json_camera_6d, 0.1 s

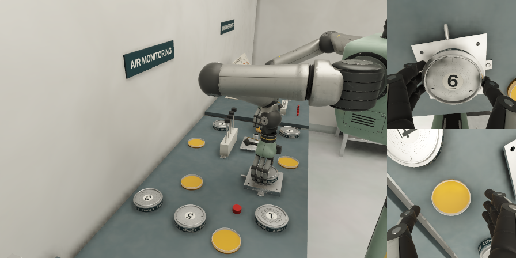R 402 -39 1526, 0 91 42, -70 30 -64, 118, tips 0 -69 145, 23 67 146, 0 67 147, -23 67 147. L 286 174 1088, 1 91 41, 56 -34 75, 102, tips 0 63 145, 23 -52 146, 0 -57 146, -23 -52 146. Base. Camera 681, -1 -90 -43
{"right": {"position": [0.402, -0.039, 1.526], "rotation": [0.712, 0.292, -0.638, -0.702, 0.303, -0.645], "gripper": 0.118, "thumb": [0.000, -0.069, 0.145], "index": [0.023, 0.067, 0.146], "middle": [0.000, 0.067, 0.147], "ring": [-0.023, 0.067, 0.147]}, "left": {"position": [0.286, 0.174, 1.088], "rotation": [-0.825, -0.223, 0.519, 0.565, -0.343, 0.751], "gripper": 0.102, "thumb": [0.000, 0.063, 0.145], "index": [0.023, -0.052, 0.146], "middle": [0.000, -0.057, 0.146], "ring": [-0.023, -0.052, 0.146]}, "base": [0.000, 0.000, 0.000]}

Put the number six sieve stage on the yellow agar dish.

{"right": {"position": [0.402, -0.039, 1.526], "rotation": [0.712, 0.293, -0.638, -0.702, 0.304, -0.644], "gripper": 0.118, "thumb": [0.000, -0.069, 0.145], "index": [0.023, 0.067, 0.146], "middle": [0.000, 0.067, 0.146], "ring": [-0.023, 0.066, 0.147]}, "left": {"position": [0.287, 0.182, 1.091], "rotation": [-0.825, -0.224, 0.519, 0.565, -0.343, 0.750], "gripper": 0.088, "thumb": [0.000, 0.040, 0.146], "index": [0.023, -0.040, 0.147], "middle": [0.000, -0.042, 0.147], "ring": [-0.023, -0.041, 0.147]}, "base": [0.000, 0.000, 0.000]}
